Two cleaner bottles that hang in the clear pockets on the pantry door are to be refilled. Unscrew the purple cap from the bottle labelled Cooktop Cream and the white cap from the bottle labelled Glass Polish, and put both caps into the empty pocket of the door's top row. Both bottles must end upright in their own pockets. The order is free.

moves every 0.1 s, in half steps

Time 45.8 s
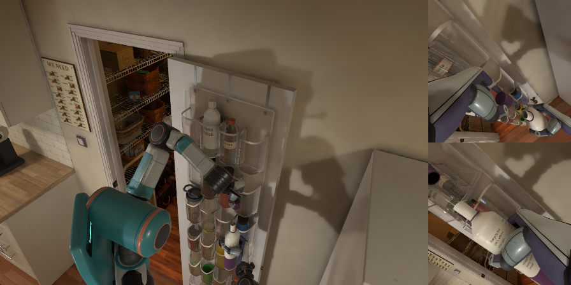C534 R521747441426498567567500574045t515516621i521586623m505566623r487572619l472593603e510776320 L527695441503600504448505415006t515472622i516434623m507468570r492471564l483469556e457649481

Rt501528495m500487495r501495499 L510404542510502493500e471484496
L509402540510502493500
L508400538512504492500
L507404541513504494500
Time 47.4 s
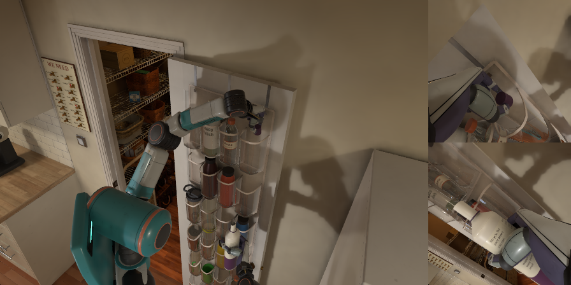C534 R522747442426498567567500574045t515516621i521586623m504566623r488572619l472592603e509776320 L547640487516596523444528422006t516472622i516434623m507468570r492471564l483469556e458645476

hold
R501500502 L501500502
hold
hold
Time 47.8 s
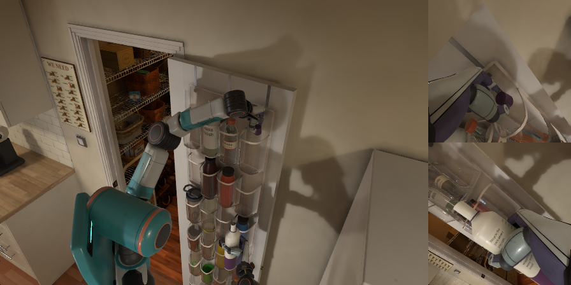C534 R522747442426498567567500574045t515516621i521586623m504566623r488572619l472592603e510776320 L547640487516596523445528422006t516472622i516434623m507467570r492471564l483469556e458646476

L495498498
L496498496
hold
hold
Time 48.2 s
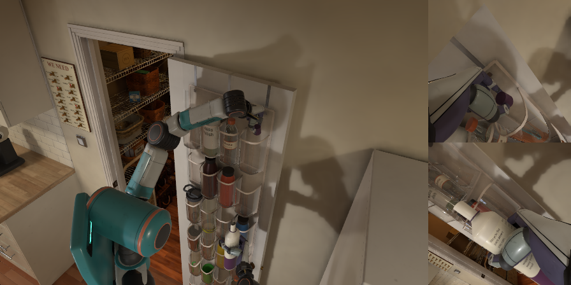C534 R522747442426498567567500574045t515516621i521586623m504566623r488572619l472592603e510776320 L546640487516596523445528422006t516472622i516434623m507467570r492471564l483469556e457645476

hold
L503518505495500503500e500502504
Rm500488496l500501500 L505538511490500507500e504508512
L506544513488500508500e507514514
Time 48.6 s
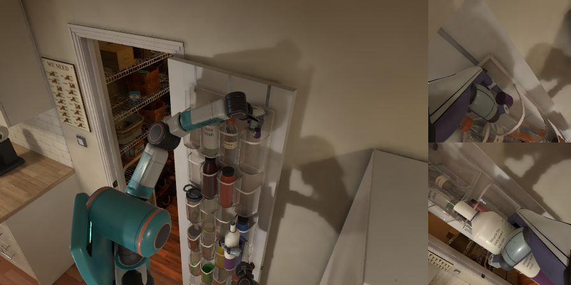C534 R521747441426498567567500574045t515516621i521586623m504566623r488571619l472593603e510776320 L547645488513597519444523420006t516472622i516434623m507467570r492471564l483469556e458646477

L506544513488500508500e508516516
Rm501489496r500497500l500498501 L504540509488500508500e509516513
L503536505488500508500e508514512
Rm501488496l500499500 L501532502490500507500e505512511
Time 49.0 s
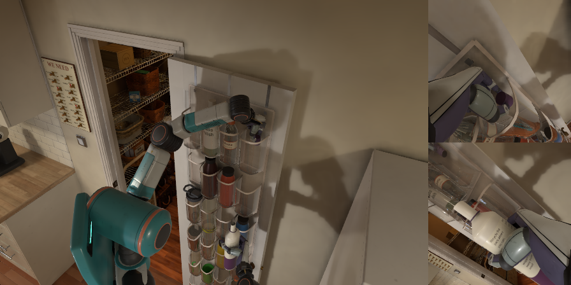C534 R521747442426498567567500574045t515516621i521586623m504566623r488572620l472592603e510776320 L548654490507599510443512419006t516472622i516434623m507467570r492471564l483469556e459650481

L500530500490500507500
L500530500490500507500
L500530500492500506500
L500530500494500505500
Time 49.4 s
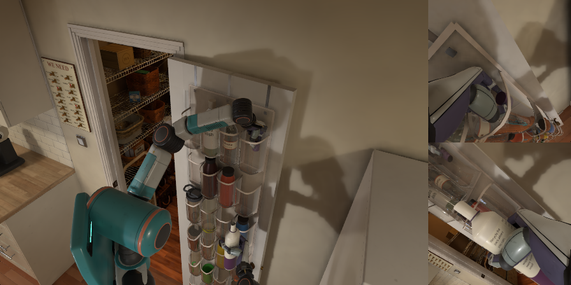C534 R522747442426498567567500574045t515516621i521586623m504566623r488572620l472592603e510776320 L548661489502600503443504418006t516472622i516434623m507467570r492471564l483469556e461652483

L497528499495500503500
L496530497495500503500
L496530497
L497528499496500502500
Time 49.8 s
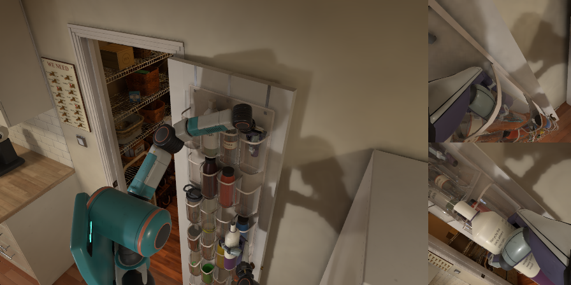C534 R521747442426498567567500574045t515516621i521586623m504566623r488572620l472592603e510776320 L547668489500600500443500418006t516472622i516434623m507467570r492471564l483469556e460655486

L499524498495500503500
L498520496494500505500
L496518497494500505500e499502503
L496518497496500504500
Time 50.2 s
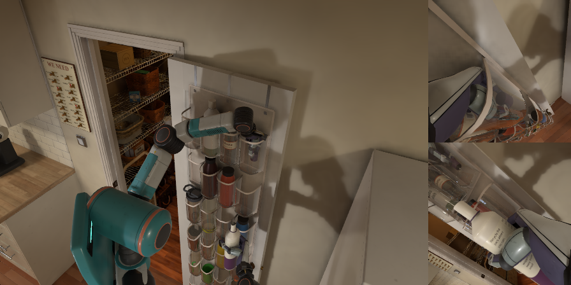C534 R522747442426498567567500574045t515516621i521586623m504566623r488572620l472592603e510776320 L547673488497600496443494418006t516472622i516434623m507467570r492471564l483469556e460657488

L496514497495500503500
L495512498493500504500
L496510497495500503500t501483494
L501510497496502504500
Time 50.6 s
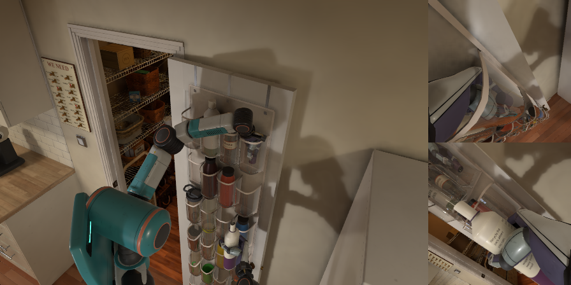C534 R521747442426498567567500574045t515516621i521586623m504566623r488572620l472592603e510776320 L546675488495600492443490418006t516472622i516434623m507467570r492471564l483469556e460658489

L503508496496502504500
L500508496496500504500
L496508497495500503500
L496508497495500503500
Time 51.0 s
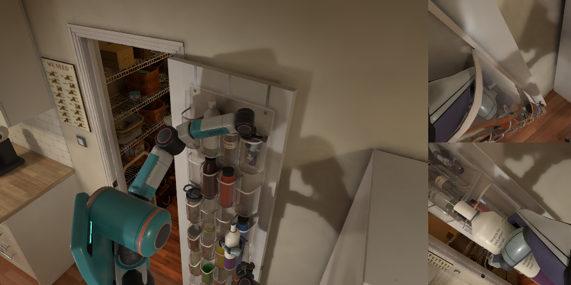C534 R522747442426498567567500574045t515516621i521586623m504566623r488572620l472592603e510776320 L546678487491599487443485419006t516472622i516434623m507467570r492471564l483469556e461659489

L495506498
hold
L497500499498500501500
hold
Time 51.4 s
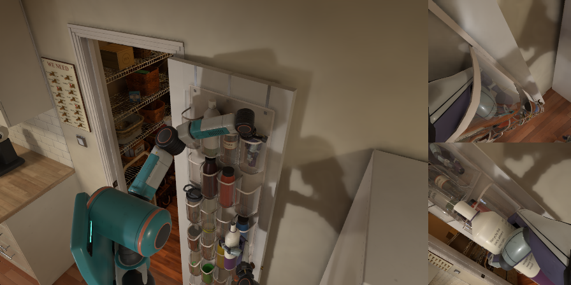C534 R522747442426498567567500574045t515516621i521586623m504566623r488572620l472592603e510776320 L546679487490599486443483420006t516472622i516434623m507467570r492471564l483469556e461660489

Rr500498499l499501500
Lt500499500i499497500r500500501l502500500
Rr500497499 Lt501500500r500500501
Rr500493499 Lt500499500i499497500r500500499
Li499494500r500500499
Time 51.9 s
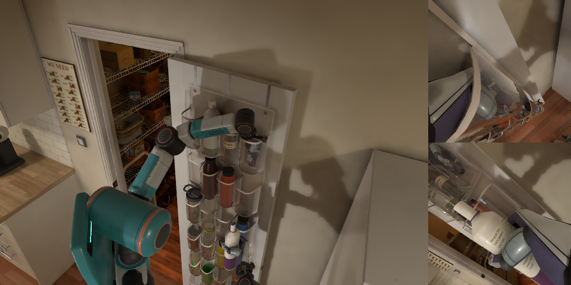C534 R522747442426498567567500574045t515516621i521586623m504566623r487572619l471593603e510776320 L546679487490599486443483420009t516473622i515430623m507467570r492471565l484469556e461660489

Rr500495499 Li499492500
Ri500481500m501489496r500499500l501498501 Lt499500500i499492500
Lt500501500i502494500
Rm501488496r501497500l501500500
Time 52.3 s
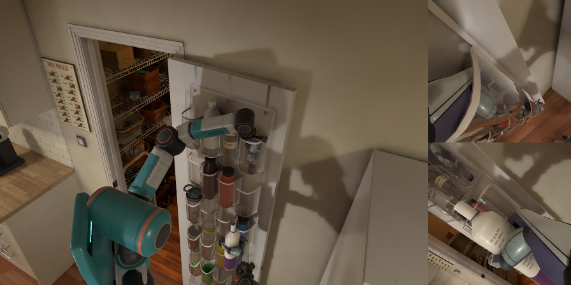C534 R522747442426498567567500574045t515516621i521585623m504566623r487572620l471592603e510776320 L546679487490599486443483420013t516472622i515421623m507467570r493471565l484469556e461660489

Ri499481500r501495499 Li503497500
Li503498500
Rr500497499l499500500 Li503499500
R497498499 L497498499i503501500
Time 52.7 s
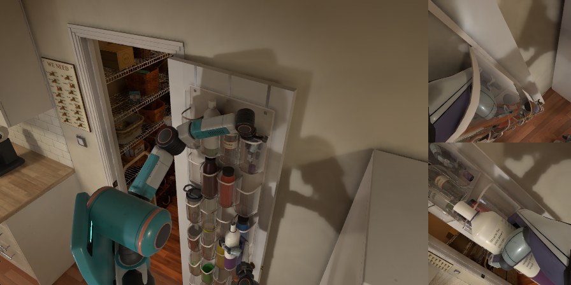C534 R522747441426498567567500574046t515516621i521587623m505566623r488572619l472593603e509776320 L546679487490599486443483420014t516472622i519418623m507467570r493471565l484469556e461660489

Rr500496499 Li502502500
Rr500494499 L500498500502500499500
L501488502507500496500
L501476502510500493500
